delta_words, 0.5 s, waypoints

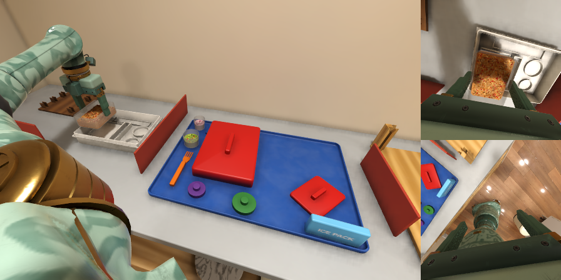R 322 166 -23, 0 100 0, 62 0 -78, 110. L -386 362 583, 1 100 1, 97 -1 -24, 79. Base. Head 52 40. Camera 459, 0 64 76, 100 0 0

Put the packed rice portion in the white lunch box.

R right 0 L right 1 down 43 near 4 cw 1 close 10 B500500500
